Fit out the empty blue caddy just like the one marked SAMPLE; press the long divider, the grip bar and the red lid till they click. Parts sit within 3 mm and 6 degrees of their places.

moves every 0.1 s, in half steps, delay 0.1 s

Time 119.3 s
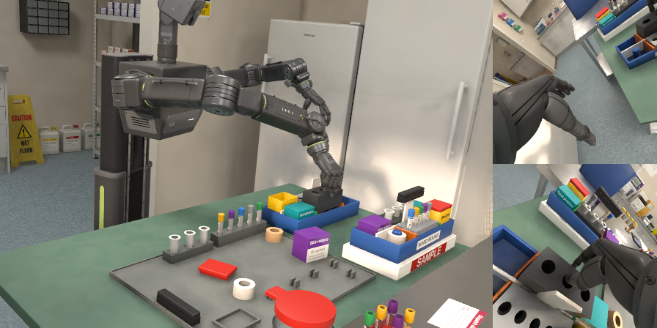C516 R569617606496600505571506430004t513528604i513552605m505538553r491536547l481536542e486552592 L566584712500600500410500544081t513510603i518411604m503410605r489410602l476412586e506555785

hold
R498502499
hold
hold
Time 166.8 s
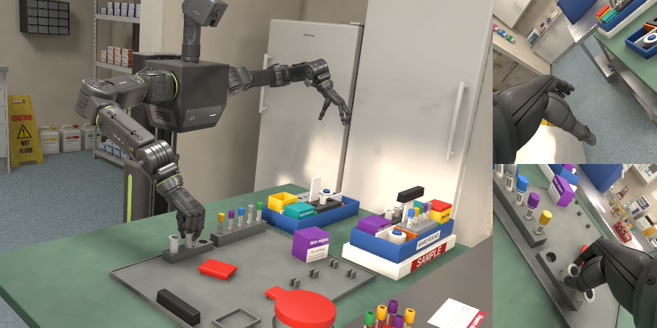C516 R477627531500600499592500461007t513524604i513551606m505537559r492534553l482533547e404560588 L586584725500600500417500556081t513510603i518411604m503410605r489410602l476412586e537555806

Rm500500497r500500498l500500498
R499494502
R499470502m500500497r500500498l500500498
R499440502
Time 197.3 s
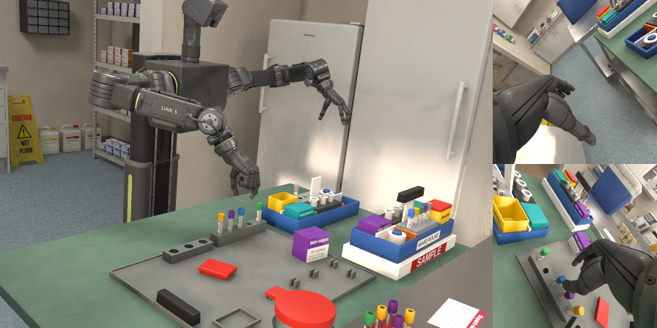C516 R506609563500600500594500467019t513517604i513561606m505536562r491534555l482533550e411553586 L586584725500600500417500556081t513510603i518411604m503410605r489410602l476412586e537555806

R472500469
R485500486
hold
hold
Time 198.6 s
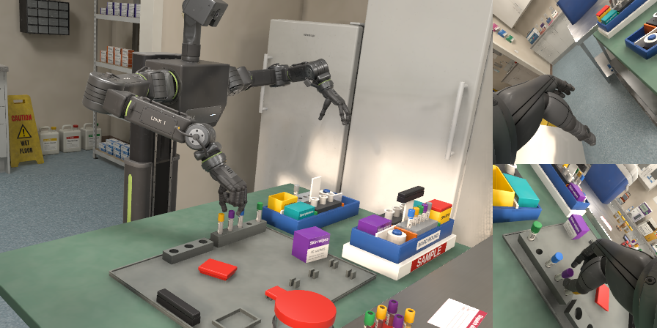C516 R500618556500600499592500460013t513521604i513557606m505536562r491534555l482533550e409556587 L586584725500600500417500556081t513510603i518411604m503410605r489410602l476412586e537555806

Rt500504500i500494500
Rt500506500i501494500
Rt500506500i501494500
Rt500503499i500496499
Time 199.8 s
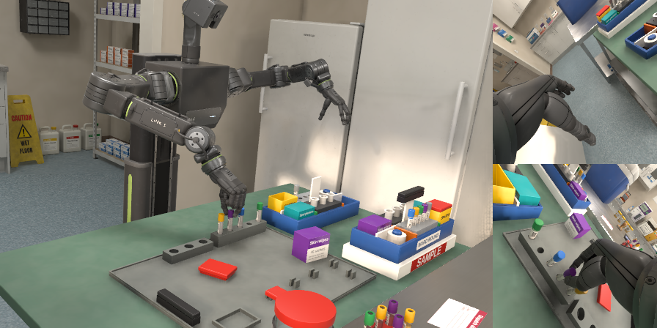C516 R500619556500600499592500460005t513525604i514549605m505537557r492534551l482533546e410555587 L586584725500600500417500556081t513510603i518411604m503410605r489410602l476412586e537556806

R498444501
R499410502
R502384506500498500500m500500498r500501498l500501499
R511370516500496500500
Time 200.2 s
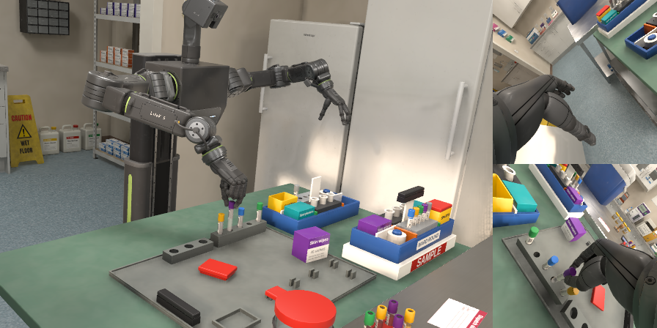C516 R500609556500600499592500460005t513526604i514549606m505537555r492534549l482533544e408554587 L586584725500600500417500556081t513510603i518411604m503410605r489410602l476412586e537556806

R523368529500492500500
R543384552500486500500m500501499r500501499l500501499
R560406576500482500500e543458496
R574434595500478500500e557456495
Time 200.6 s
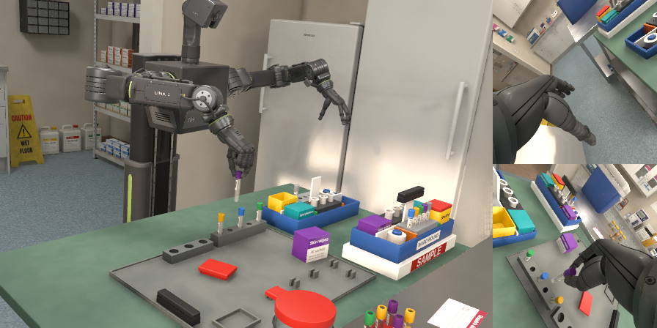C516 R504592560500600499593500464005t513526604i514549606m505538553r492535548l482534543e409550587 L586584725500600500417500556081t513510603i518411604m503410605r489410602l476412586e537556806

R583454604502476499500
R587466610502474499500
R590472611502474499500
R590472611502474499500
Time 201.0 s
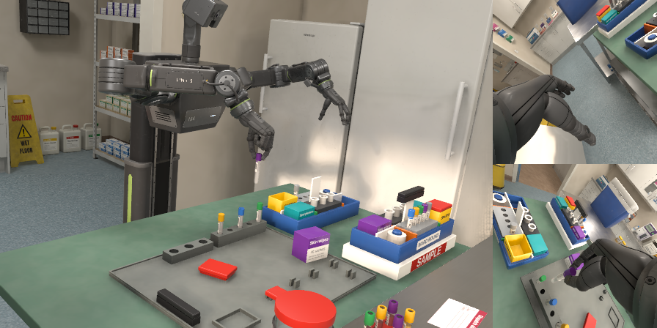C516 R517585576500600500597500476005t513526604i514549606m505538553r492536547l482535543e418544587 L586584725500600500417500556081t513510603i518411604m503410605r489410602l476412586e537555806

R590474611500474500500e592466508
R590474611500472500500e596466513
R590474611500472500500e597468517
R590476611501472498500e601474522
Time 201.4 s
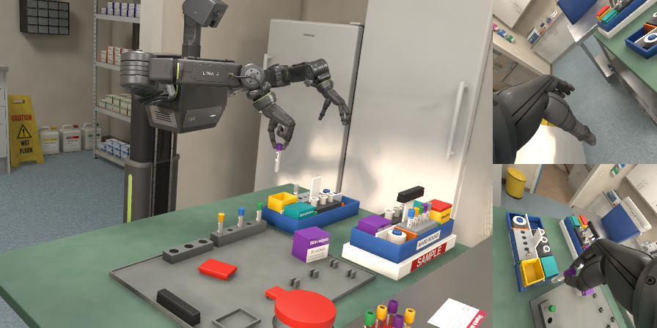C516 R532580595499600499600501492005t513526604i514549606m505538553r492536547l482535543e435538588 L586584725500600500417500556081t513510603i518411604m503410605r489410602l476412586e537555806

R590482611501474498500e602480526
R585508604501476498500e598492527
R576538594502478499500e591506525
R554576569502484499500
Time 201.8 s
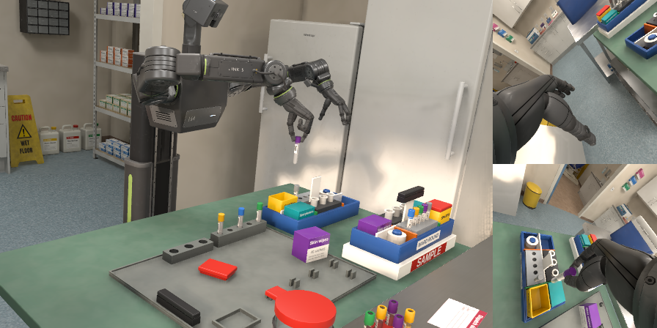C516 R545579609500600500600500504005t513526604i514549606m505538553r492536547l482535543e446535591 L586584725500600500417500556081t513510603i518411604m503410605r489410602l476412586e537555806

R534602544
R513612521499494498500
R502606508
R497590503e511536497
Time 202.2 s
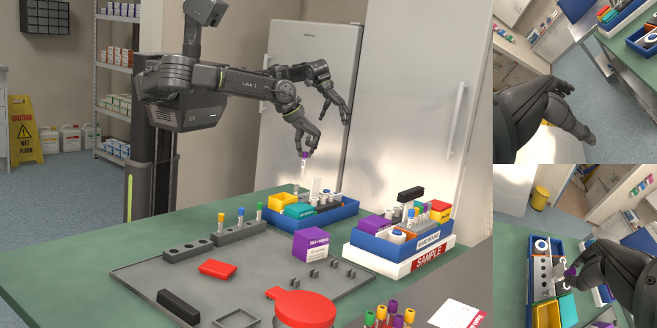C516 R551596617500600500599500510005t513526604i514549606m505538553r492536547l482535543e456542593 L586584725500600500417500556081t513510603i518411604m503410605r489410602l476412586e537555806

R496572501e512530498
R496546501e506514500
Re506512500
hold
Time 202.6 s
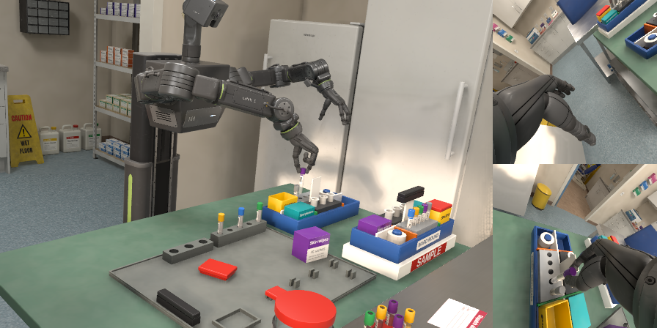C516 R551605617500600500599500510005t513526604i514549606m505538553r492536547l482535543e457545593 L586584725500600500417500556081t513510603i518411604m503410605r489410602l476412586e537555806

hold
R498500499
hold
R498500499
R498502499501502498500t503512497
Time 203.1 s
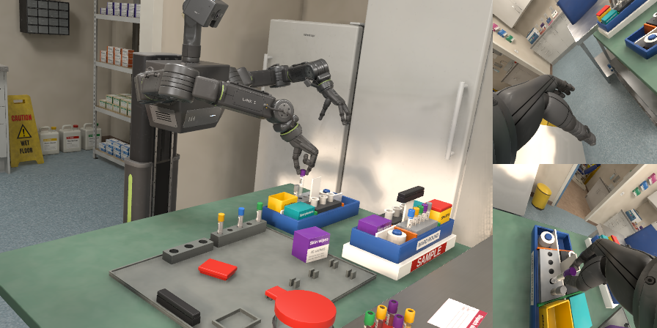C516 R551605617500600500599500510005t513526604i514549606m505538553r492536547l482535543e457545593 L586584725500600500417500556081t513510603i518411604m503410605r489410602l476412586e537555806

R497504497501502496500
R495512497
R495518497
R496528499
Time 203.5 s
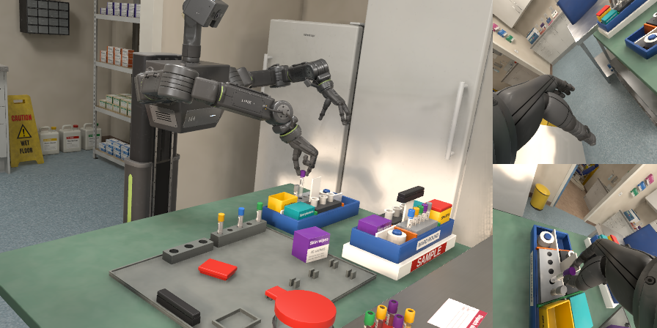C516 R551606616502600500600498510005t515526605i514549606m505538553r492536547l482535543e457546592 L586584725500600500417500556081t513510603i518411604m503410605r489410602l476412586e537555806

R498536499
R498536501t500512496
R498532501t500508498i501492497
R499522502t500503499i500497499
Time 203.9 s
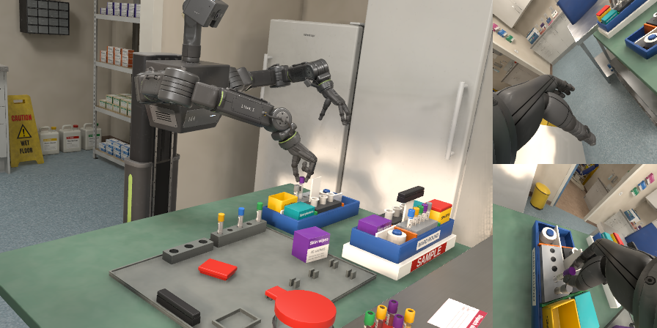C516 R551612616502600500600498510005t515526605i514549606m505538553r492536547l482535543e457548592 L586584725500600500417500556081t513510603i518411604m503410605r489410602l476412586e537555806

R498512501t500499500i500501500
R498506501t500499500i500501500
Rt500498500i500502500
Rt500498500i500502500
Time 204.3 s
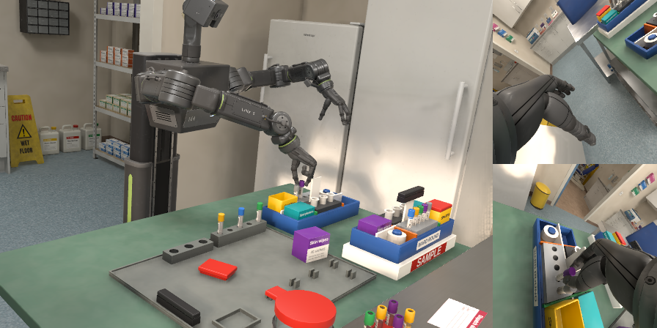C516 R551614616502600500600498510008t515524605i513551606m505538553r492536547l482535543e458550592 L586584725500600500417500556081t513510603i518411604m503410605r489410602l476412586e537555806

Rt500495500i500506500m500500501r500500501l500500501
Rt499497500m500501503r500499504l500499503
Rt499500500m500500504r500499503
Ri499501500m500499507r500499505l501499504
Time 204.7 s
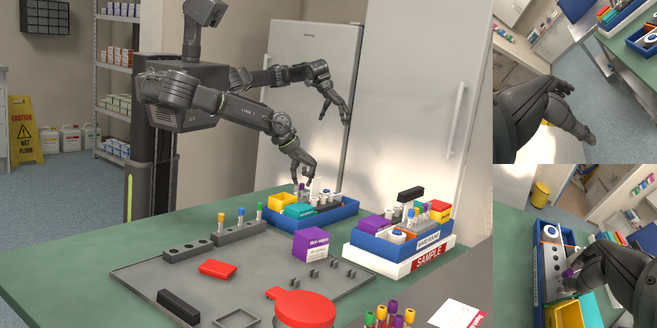C516 R551614616502600500600498510015t514520605i513556606m505538555r492535550l482534545e458550592 L586584725500600500417500556081t513510603i518411604m503410605r489410602l476412586e537555806

Rt499501500r500499504l501499503
Rr500499504l500499503
R499486498t499496500i500504500m500500504r500500502e501488502
R499462498m500500504e494476502
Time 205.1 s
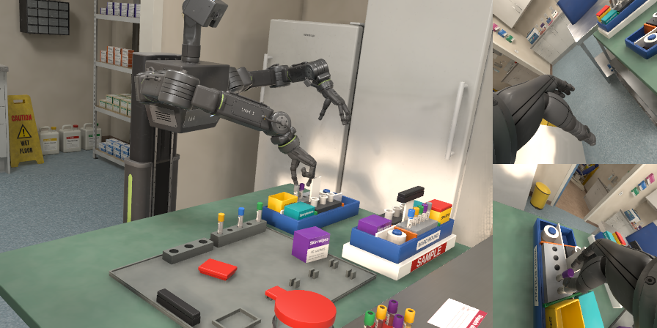C516 R551614616502600500600498510013t513521605i513557606m505536560r492534555l482533549e458550592 L586584725500600500417500556081t513510603i518411604m503410605r489410602l476412586e537555806

R487442483500502500500m500501505
R465434458500504500500m500500501l501500501
R440448432500508500500m500500499
R423472410500510500500
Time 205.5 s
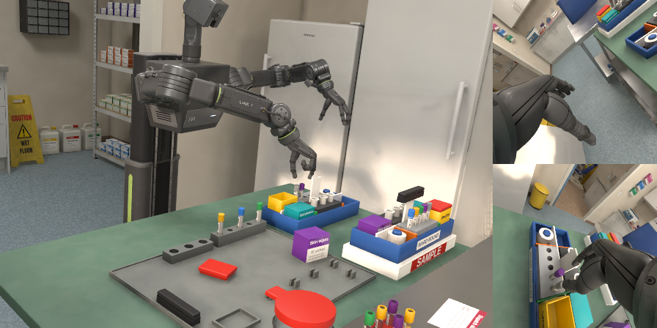C516 R549606613502600500600498508019t513518605i513561606m505536564r492534555l482532550e455546591 L586584725500600500417500556081t513510603i518411604m503410605r489410602l476412586e537555806

R415496396501510502500e407508474
R411510391501512502500e408514478
R411516391501512502500e413518482
R412518395501512502500e414524486
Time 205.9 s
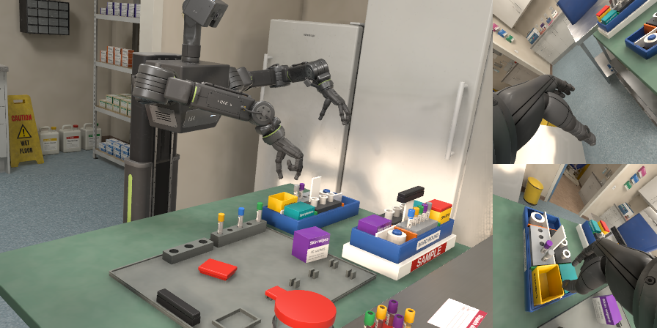C516 R535605596502600500600498502019t513517605i513561606m505536563r492534555l482532550e438547586 L586584725500600500417500556081t513510603i518411604m503410605r489410602l476412586e537555806

R416518402501510502500e426522491
R425518410499510502500
R435514423499508502500
R448512436
